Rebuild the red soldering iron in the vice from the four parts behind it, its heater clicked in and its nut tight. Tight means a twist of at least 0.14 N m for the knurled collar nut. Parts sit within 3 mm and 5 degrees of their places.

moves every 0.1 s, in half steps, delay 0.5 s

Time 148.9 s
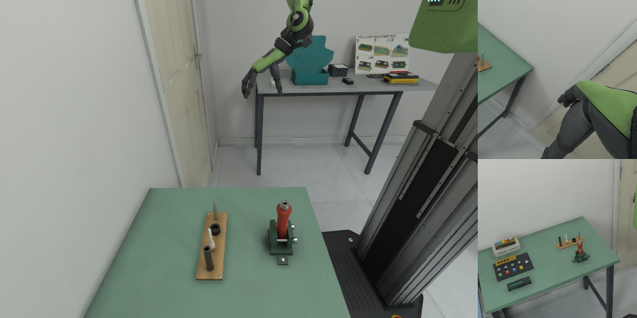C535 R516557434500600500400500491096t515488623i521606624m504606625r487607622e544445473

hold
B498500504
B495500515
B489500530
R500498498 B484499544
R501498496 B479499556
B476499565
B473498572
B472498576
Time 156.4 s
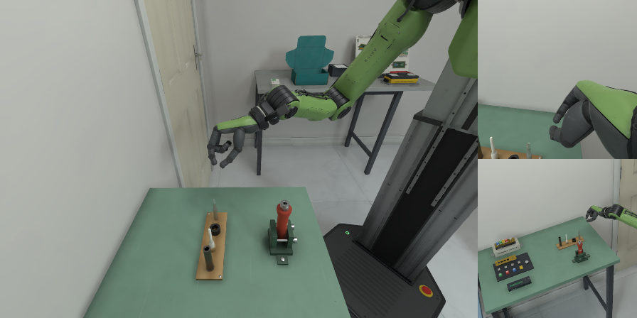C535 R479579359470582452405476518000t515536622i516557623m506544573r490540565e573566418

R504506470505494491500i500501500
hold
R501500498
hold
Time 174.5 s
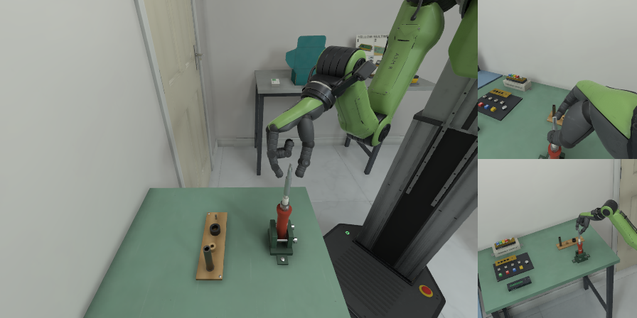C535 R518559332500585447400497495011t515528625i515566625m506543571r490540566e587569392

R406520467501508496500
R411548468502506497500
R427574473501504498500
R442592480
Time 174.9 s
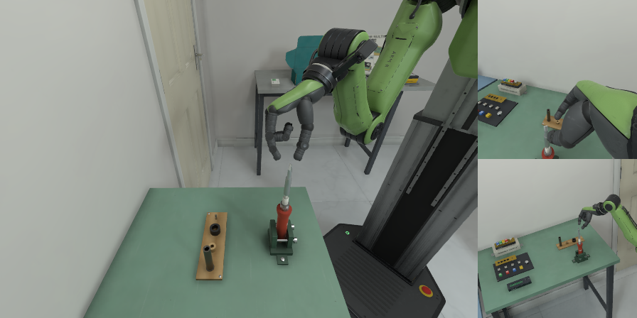C535 R515549338496585447400497502013t515527625i515566625m506543574r490540566e577566392

R450600483
R448602485
R448604485
R450602483500500500500
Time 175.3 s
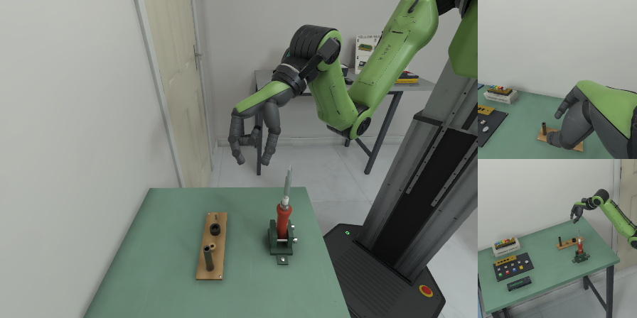C535 R497555331496586448400500508015t515526625i515568625m506543574r490540566e569561390

R458596479
R469588475499498502500
R481576472500494503500
R491564473502494501500
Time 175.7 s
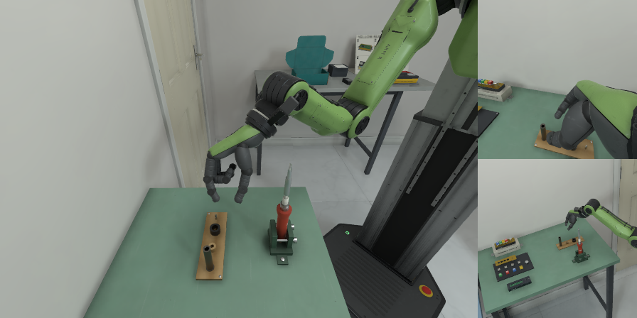C535 R486575326496586449400500509015t515526625i515568625m506543574r490540566e569561390

R497548475500494500500
R499534482
R499518492
hold
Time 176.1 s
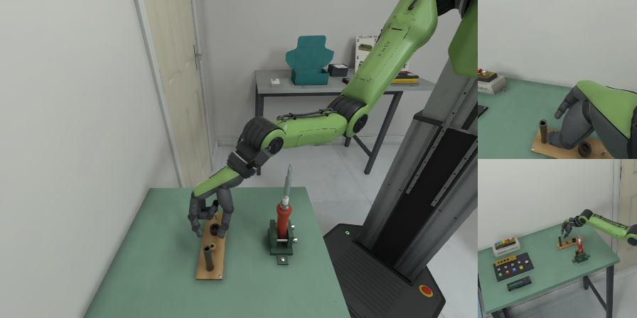C535 R478595321496586448400500508015t515526625i515568625m506543574r490540566e565557386

hold
hold
Rt500506500i500497500
Ri500496500
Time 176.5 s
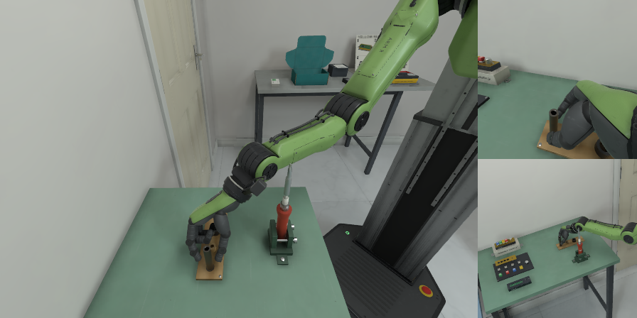C535 R478604316498586449400500504015t515526625i515568625m506543574r490540566e563554383

Rt500506500i500496500
Rt500505500i500496500
Rt500505500i500496500
Rt500505500i500496500
Rt500501499
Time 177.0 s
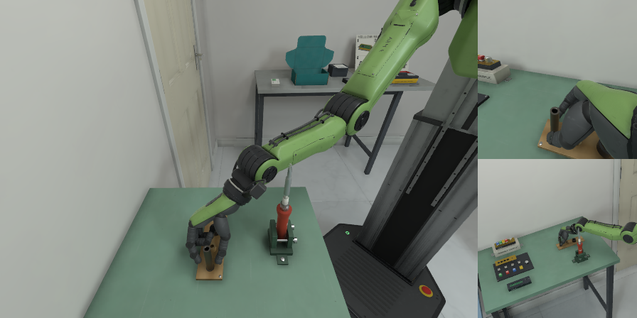C535 R477604317498586449400500504011t515528625i515567625m506543574r490540566e563554383

Rt500505498i500496499
Rt500509497i501492497m500500497r500500497
Rt501510497
R501498498i501492498m500500497r500500497
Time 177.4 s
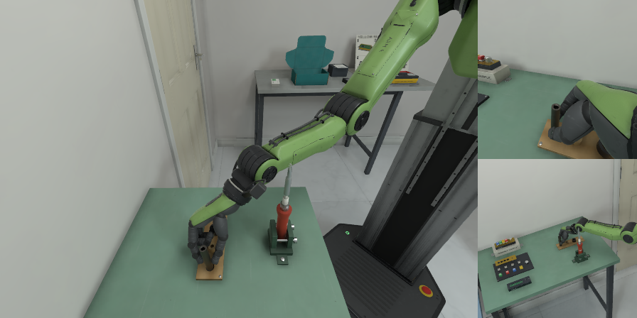C535 R477604317498586449400500504004t515534625i516563625m506543574r490540566e563554383

R501486498t501508498i501494499m500500497r500500497
R500472500t501505499i501496499m500500497
R500456500t501504499m500500497r500500497
R504444501r500501498
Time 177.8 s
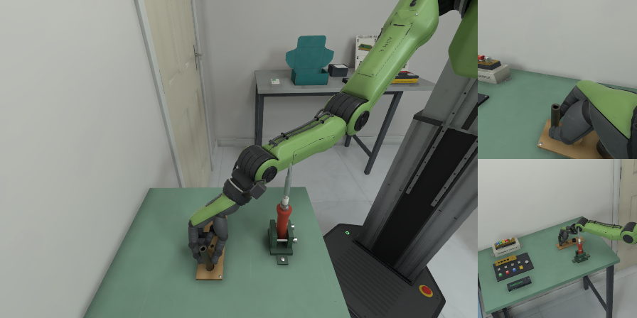C535 R477604317498586449400500504002t515535624i515561625m506543573r490541565e563554383

R512430504i500496499r500501499
R522420507
R530408511
R535400510500498500500
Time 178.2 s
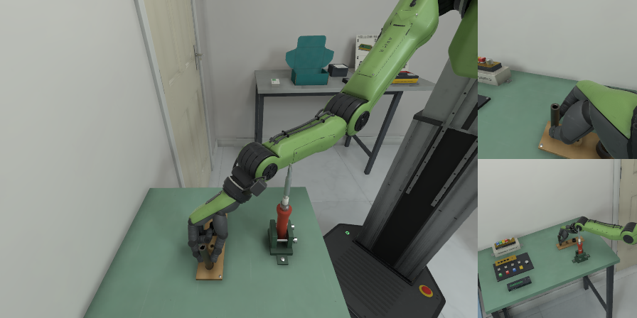C535 R477600317498586449400500504002t515535624i516561626m507544569r490541561e564555383

R537396511t501506498i501494498
R537396508t501507498i501493498m500501499r500500499
R538396510500498500500t501508498i501492498m500501498r500501499
R544400512500496500500t501509498m500501497r500501498
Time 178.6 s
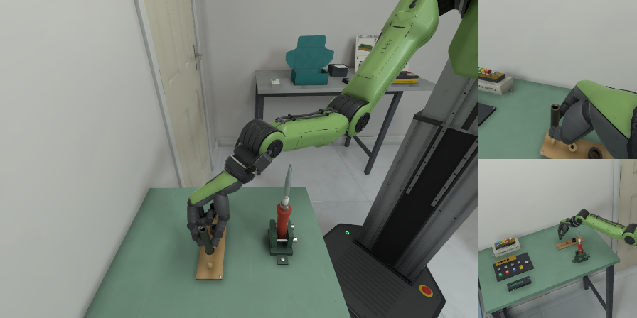C535 R480585318498586449400500504002t515535624i515562625m507544567r490541559e566557385

R556410516r500501498
R568424520501494498500i501492497m500500498
R580446525501492498500r500501499
R583468527501492498500
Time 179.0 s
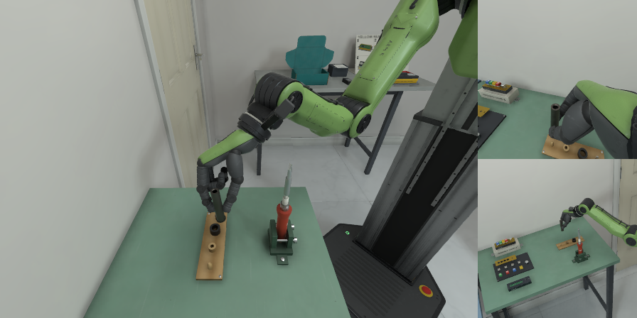C535 R488563321498586448400500504002t515535624i515561625m507544567r490542559e566557384

R577490525501492498500
R565500521501492498500
R550506514501494498500
R534506509501496498500
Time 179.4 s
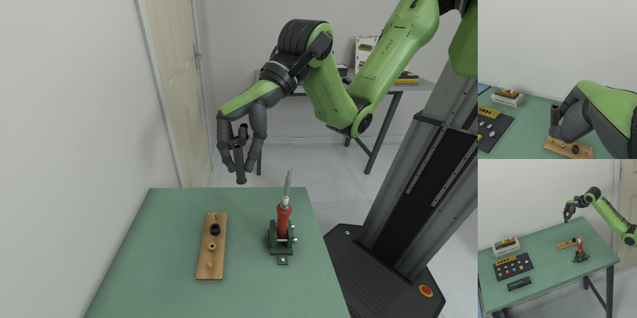C535 R500546325499586449400499501002t515536625i515561625m507545564r490543557e568557383

R518504504t501507498i501493499
R506502499500498500500t500504498i500496499m500500501r500499501
Rt500504499m500500502r500499502
Rm500499503r500498503
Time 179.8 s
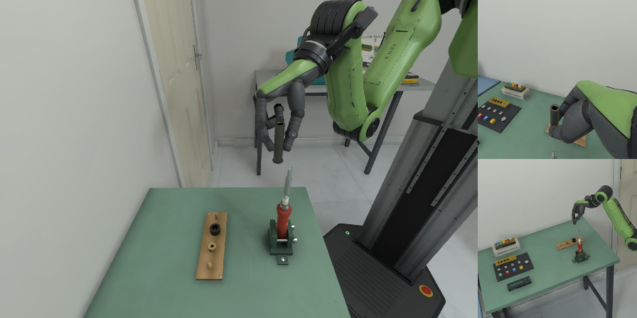C535 R515543331502586449400500496002t515536625i515561625m507545563r490544556e574562384

Rm500499503
hold
R502504501498498503500
R504514501497498510500
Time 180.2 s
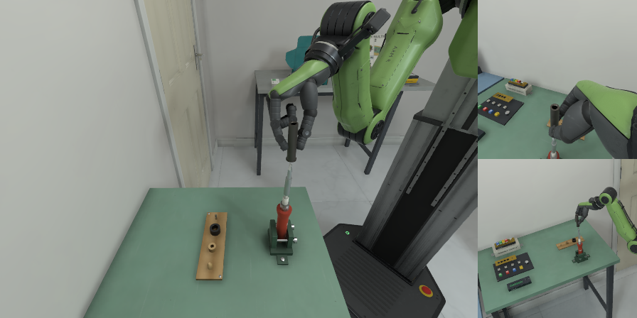C535 R518544332503586449400500494003t515535624i515561625m507545564r490543557e576563384

R506528502496496512500
R506538502
R502540501499500504500
R500538500499500502500
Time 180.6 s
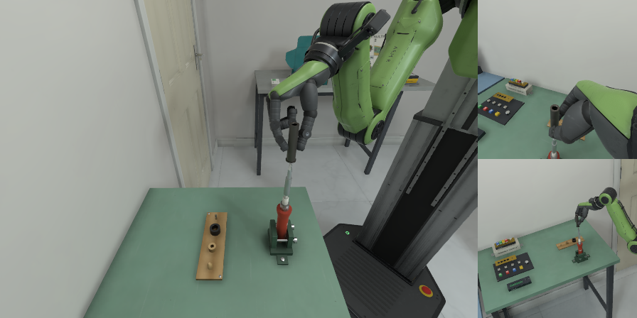C535 R518544332503586449400500494002t515535625i515561625m507543567r490541559e576563384

R500536500
R500536500
R500538500
R500542500
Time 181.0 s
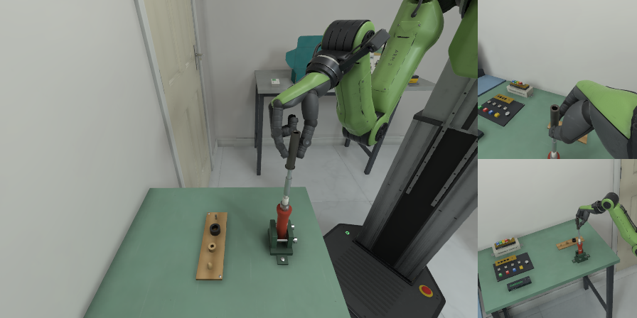C535 R519550332498585447401493492002t515535625i515561625m507543567r490541560e584567390

R500546500
R500546500
R502542501
R500536500
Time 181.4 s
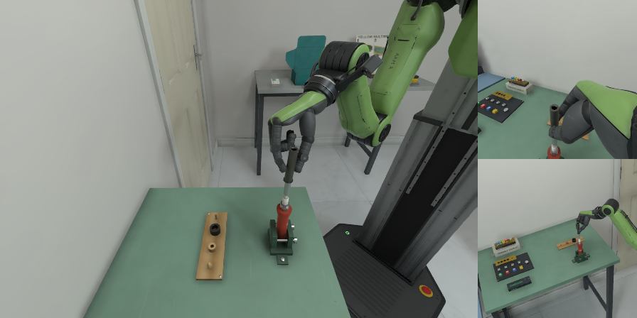C535 R519557332498585447401493492002t515535625i515561625m507543567r490541560e587569392

R500526500500500500500
R500512500
hold
hold
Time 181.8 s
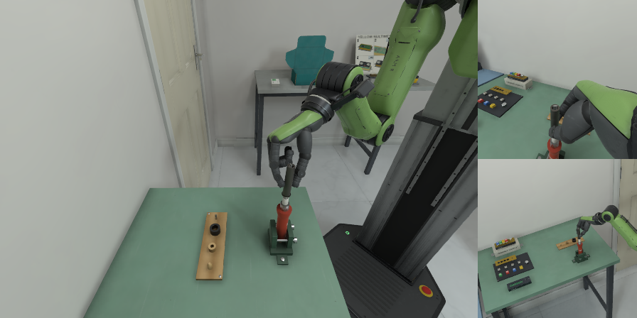C535 R519568332498585447401493492002t515535625i515561625m507543567r490541560e594572396

R500502500
Rt501502499i500498499
Rt499500500i500500501
Rt500498500i500501500
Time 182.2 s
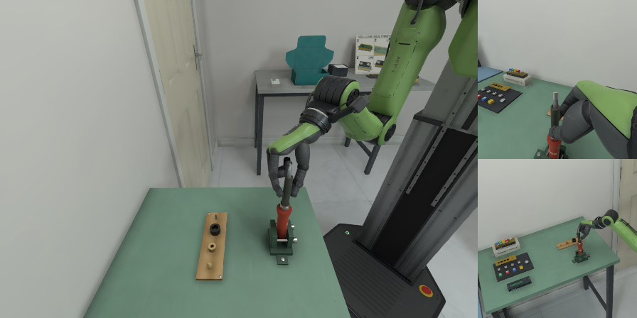C535 R519572332498585447401493492002t515535625i515562625m507543567r490541560e595572397

Rt500497500i500502500
Rt500496500i500504499
Rt500491500i500507500m500500502r500500502
Ri499504500m500499503r500499504
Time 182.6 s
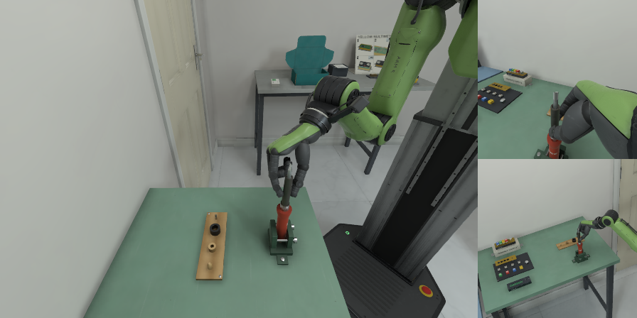C535 R519572332498585447401493492003t515535624i515562625m507543567r490541560e595572398

Ri500501500m499500505r500499505
Rt501499500m499500505
Rm500500502r500500502
R499494504500502500500m500501502r500500501
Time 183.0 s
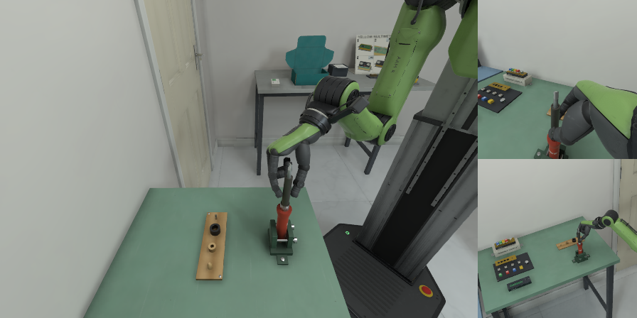C535 R519572332498585447401493492007t515532625i515565625m507544567r490541560e595572398

R501482511r500500501
R500466520500504500500
R498452532500508500500
R480450535500514497500t500496500i500503500
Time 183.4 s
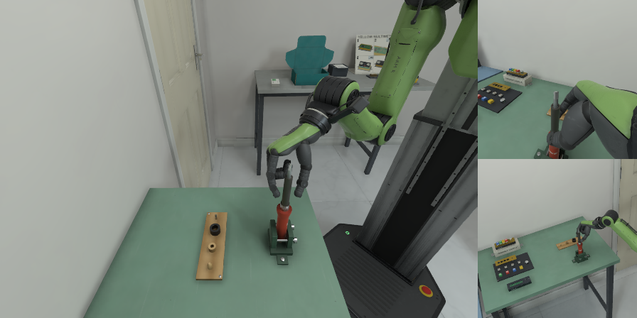C535 R519572332498585447401493492016t515525625i515569625m506543573r490540565e595572398

R448462533501522493500
R421488526502526491500t500495500i500505500
R409516522502524491500
R415544517502520494500t500498500
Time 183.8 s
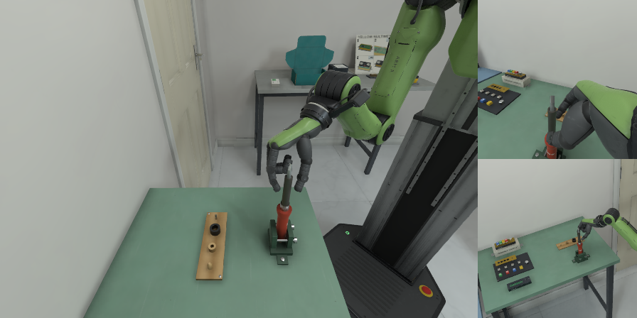C535 R519567335496585447400493495016t515526625i515568625m506544574r490540566e592572399

R430566514501514496500
R440582514501510498500
R444588512502506501500
R444592512502504501500
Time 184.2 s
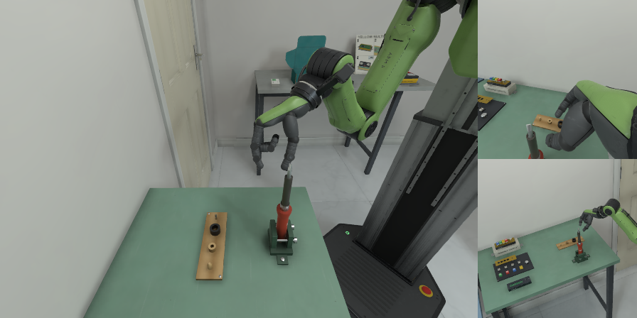C535 R507562341492585448401498511022t515521625i516573625m506544574r490540566e578568402

R447592512502504501500
R454586507
R462582496
R474572485500496500500
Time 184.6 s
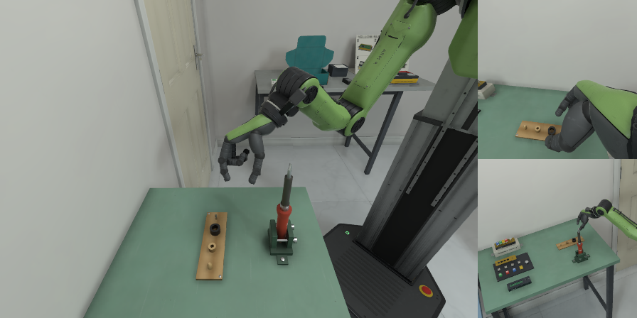C535 R492576344490586450402500520024t515520625i516574625m506544574r490540566e574566405

R485562478500494500500
R493548477500494503500
R498536483499494502500
R499522489
